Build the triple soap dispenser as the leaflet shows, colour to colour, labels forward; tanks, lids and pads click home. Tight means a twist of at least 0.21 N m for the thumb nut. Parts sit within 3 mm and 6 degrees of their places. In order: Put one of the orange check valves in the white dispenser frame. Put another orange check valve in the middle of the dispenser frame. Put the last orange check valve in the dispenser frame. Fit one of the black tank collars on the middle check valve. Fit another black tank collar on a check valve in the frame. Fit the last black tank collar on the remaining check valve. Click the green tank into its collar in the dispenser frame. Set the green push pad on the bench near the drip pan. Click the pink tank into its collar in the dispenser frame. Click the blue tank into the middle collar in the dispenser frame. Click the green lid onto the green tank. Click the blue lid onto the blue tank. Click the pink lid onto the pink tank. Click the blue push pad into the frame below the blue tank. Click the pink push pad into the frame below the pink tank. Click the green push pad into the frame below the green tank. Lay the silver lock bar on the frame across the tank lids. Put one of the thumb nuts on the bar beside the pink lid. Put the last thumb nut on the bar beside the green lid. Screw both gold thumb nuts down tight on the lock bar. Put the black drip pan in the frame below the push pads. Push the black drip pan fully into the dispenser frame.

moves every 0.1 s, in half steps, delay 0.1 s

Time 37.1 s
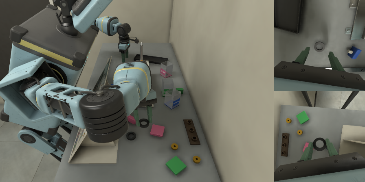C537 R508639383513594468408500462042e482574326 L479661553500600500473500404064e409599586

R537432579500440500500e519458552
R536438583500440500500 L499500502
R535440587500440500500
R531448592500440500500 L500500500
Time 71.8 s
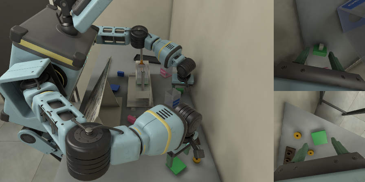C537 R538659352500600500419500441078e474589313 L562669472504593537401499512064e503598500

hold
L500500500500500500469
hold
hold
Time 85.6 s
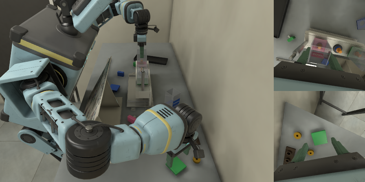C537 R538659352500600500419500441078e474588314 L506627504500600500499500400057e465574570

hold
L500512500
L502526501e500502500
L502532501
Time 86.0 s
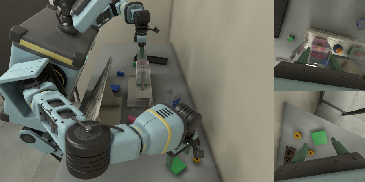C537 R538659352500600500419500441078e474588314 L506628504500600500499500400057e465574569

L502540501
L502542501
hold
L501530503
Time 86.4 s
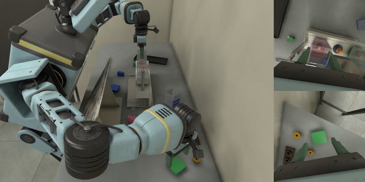C537 R537659352500600500419500441078e474588314 L506628504501600500499500400057e465573569

L501518503
L502508501
L502498501
L502496501
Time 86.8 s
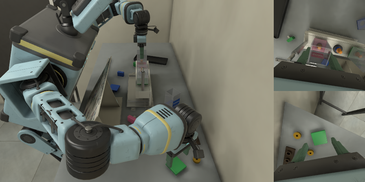C537 R538659352500600500419500441078e474588314 L506628504501600500499500400057e465574569

hold
hold
L500498500499498502511
hold
L500500500
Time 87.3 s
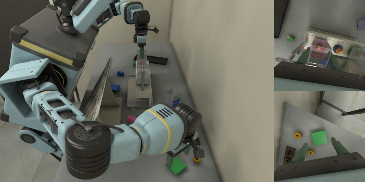C537 R538659352500600500419500441078e474588314 L506628504501600500499500400060e465574570

hold
L497500501
L499494502
L500480500
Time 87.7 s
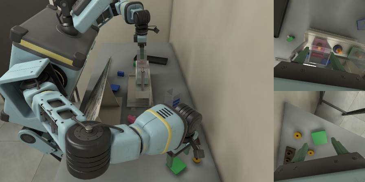C537 R538659352500600500419500441078e474588314 L506628504501600500500500400068e465574570

L501466496
L508452488500496500500
L516448476500492500500e517466474
L532462452500486500500e538462455
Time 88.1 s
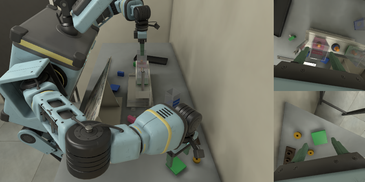C537 R538659352500600500419500441078e474588314 L507621503501600500501500400068e465571568

L548478429500482500510e556466436
L556492419500480500500e564476426
L556504417500478500500e561482421
L556514419500478500500e558488420
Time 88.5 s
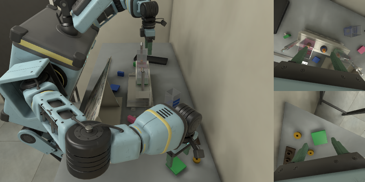C537 R538660352500600500419500441078e474588314 L516615489500600501514501401078e476564555

L553524420500480500500e553498420
L552536424498480499500e548506423
L551546426498478499500
L547550431501478498500
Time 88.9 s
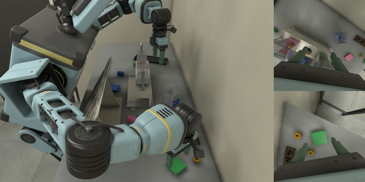C537 R538659352500600500419500441078e474588314 L528620471499600501530501405078e488563537

L546558435501480498500
L546564437498480499500
L543566438498480499500
L539566443499480497500
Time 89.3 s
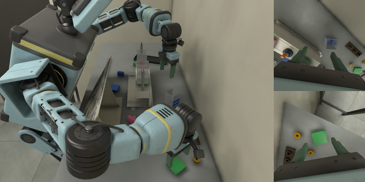C537 R538659352500600500419500441078e474588314 L538632456499600500545501411078e497569521

L532564452501482498500e517538440
L523554468500486500500e510528455
L513538485498490499500
L506520496
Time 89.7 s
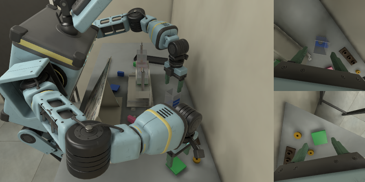C537 R538659352500600500419500441078e474588314 L545644446499600501556501417078e501577507

hold
L500500500
hold
L500502500
L500514500502500501500
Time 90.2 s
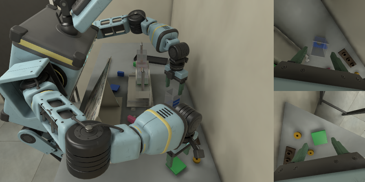C537 R538659352500600500419500441078e474588314 L546648445500600500559500419078e501579507

L499526502
L500530500
L500530500
L500526500
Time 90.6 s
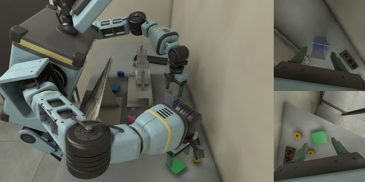C537 R538659352500600500419500441078e474588314 L546653445499600500559501419078e502581506

L499520502
L498512499
hold
L500500500
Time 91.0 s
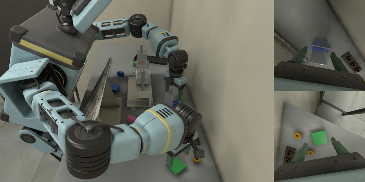C537 R538659352500600500419500441078e474588314 L546657445499600500559501419078e502584506

L500500500501498498469
hold
L500500500500500500500
hold
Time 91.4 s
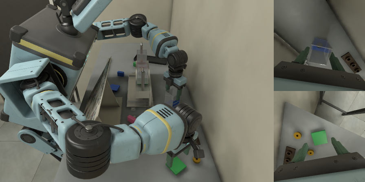C537 R538659352500600500419500441078e474588314 L546657445500600501559500419058e502584506

hold
hold
L500482500500508500500
L501462503500518500500
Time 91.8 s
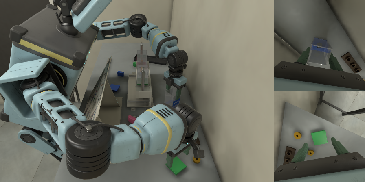C537 R538659352500600500419500441078e474588314 L546657445500600501558501419057e502584506

L499438508500536500500e494466511
L497422516500556500500e493460517
L498414531500566500500e488458532
L497418547501568503500
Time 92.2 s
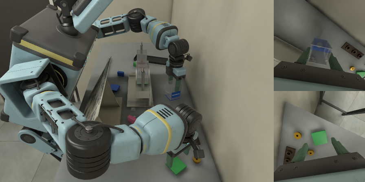C537 R538660352500600500419500441078e474588314 L546642448500600500529500404057e501578509

L496430564501570503500
L494446578500570500500
L489460587500572500500e476488581
L480468586500572500500e473488577
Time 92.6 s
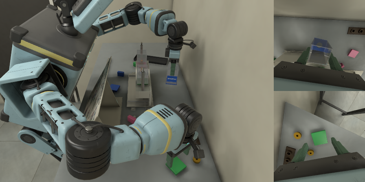C537 R538659352500600500419500441078e474588314 L545628463500600500475500403057e497572521

L462468578500570500500e465488581
L444468568500570500500
L428466546500570500500
L415470527502572501500
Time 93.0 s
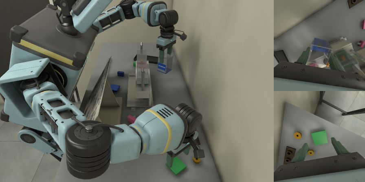C537 R538659352500600500419500441078e474588314 L535621479501600499429500430057e490569540

L408472512502572501500e467490544
L407478501501570503500e469488536
L412492499501564503500
L427504497499554502500
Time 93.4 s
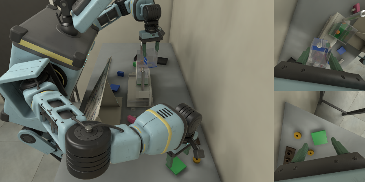C537 R538659352500600500419500441078e474588314 L515616482501600500403501477057e482568551

L454520498499536502500
L480530498499518502500
L494532498501508503500
L498526499
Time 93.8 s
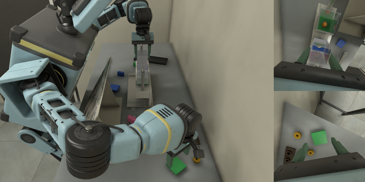C537 R538659352500600500419500441078e474588314 L506620482500600500400500500057e480571555

L500514500
hold
hold
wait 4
L496504499498500493500
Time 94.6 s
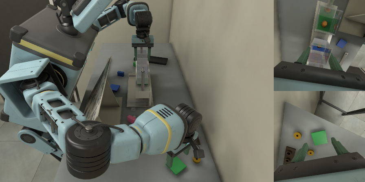C537 R538659352500600500419500441078e474588314 L506623482499600500400499500057e481572555

L492506499498500487500
L489506501501500485500
L491506501500500487500
L496508501
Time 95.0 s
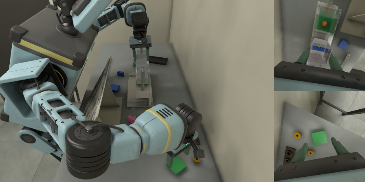C537 R538659352500600500419500441078e474588314 L505624482507600500400507500057e479573556

L500508500
L503506499500500500500
L506502500
L506500500501500504500e501494498
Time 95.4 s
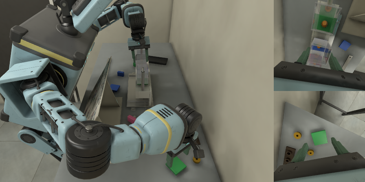C537 R538659352500600500419500441078e474588314 L505626482510600499400510501057e479573557

L508502501499498508500
L508506501501500511500
L506506500500500513500
L504504499
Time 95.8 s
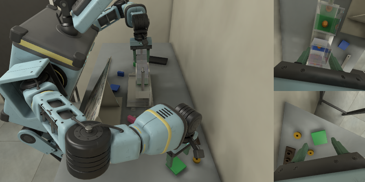C537 R538659352500600500419500441078e474588314 L506626482504600499400504500057e480573556

hold
hold
L500512500
L500526500
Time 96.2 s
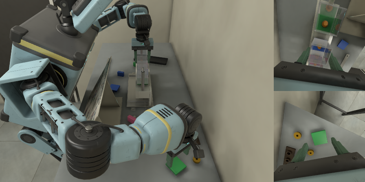C537 R538659352500600500419500441078e474588314 L506627482500600499400500500057e481574555

L500530500
L500540500
L500542500
L500540500
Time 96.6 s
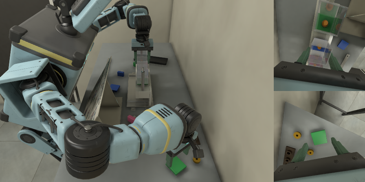C537 R538659352500600500419500441078e474588314 L506628482500600499400500500057e481575555

L500530500
L500518500
L500506500
L501498498
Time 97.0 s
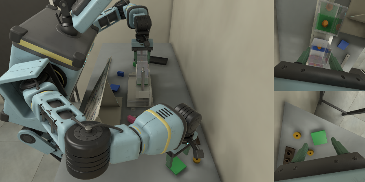C537 R538660352500600500419500441078e474588314 L506628482500600499400500500057e481575556

L501496498
hold
hold
hold
R500516500 L500498500500500500511
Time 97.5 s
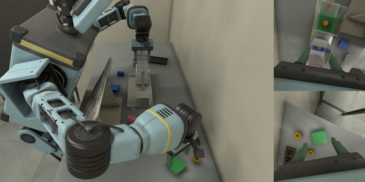C537 R538659352500600500419500441078e474588314 L506628482500600499400500500057e481575556

R498532499 L500500500
R498540499500498500500
R500540500
R500534500 L500500500
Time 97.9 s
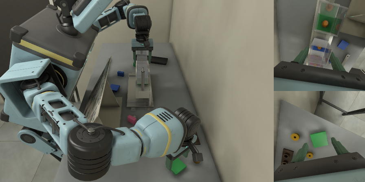C537 R538665352500600500420500441078e474590314 L506628482500600499400500500068e481575556

R500526500500500500469 L500494500e498492499
R500514500 L500482500e496486499
L500472500e496486499
L500466500e497484497
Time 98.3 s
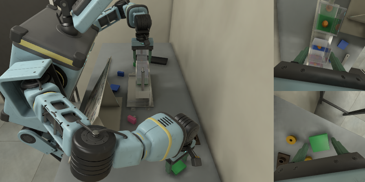C537 R538670352500600500420499440078e475592314 L506626482500600499400500500068e480573555

R500500500 L500470500
L500482500
hold
hold
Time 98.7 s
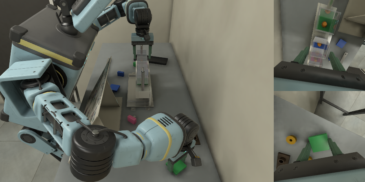C537 R538670352500600500420500440057e475592315 L506620482500600499400500500068e480571555

L500500500
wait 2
R499482504500498500500 L499486502
R496462511500494500500 L501468504
R490440532500490500500 L500448513
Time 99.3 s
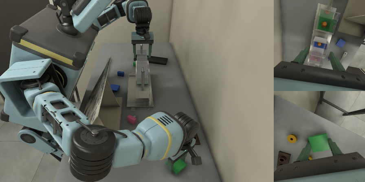C537 R538668353500600500420500439057e475592314 L506618482500600499400500500068e480570555

R483428553500484500500 L499436523
R482424568500480500500 L499432542e471478518
R481426572500480500500 L500438557e464484528
R478426575500480500500 L501448563e465494531
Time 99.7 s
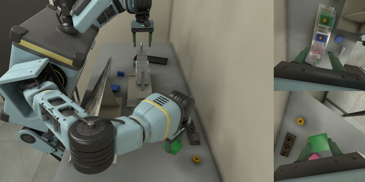C537 R534652365500600500429500430057e476586316 L506604489500600499400500500068e475566557

R478426575500480500500 L499458561e468498527
R480430575499480502500 L499472548
R479430577501482503500e523460539 L500482532
R479432579502482501500e524460543 L501490515
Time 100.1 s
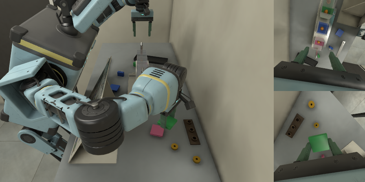C537 R530636382500600500440500420057e480578322 L507596501500600499400500500068e468566563

R477434579500480500500e523464545
R476436581500480500500e523462552
R477440583500480500500e522462555
R477442585500480500500e524466562
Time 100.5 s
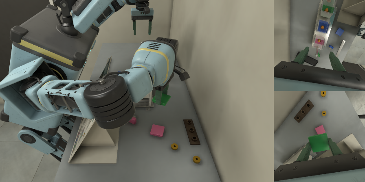C537 R525621400500600500453500412057e485569332 L507595502500600500400500500068e468566564

R476444587500480500500e521466566
R475450589500480500500e518466569
R473452590500480500500e516468574
R472456592502480501500e513472576
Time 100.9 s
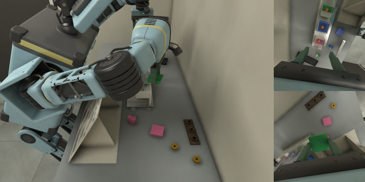C537 R519609420500600500467500406057e490562347 L507595502500600500400500500068e468566564

R474462594502480501500e511476581
R474468594500482500500
R472478598500482500500
R473500596500480500500
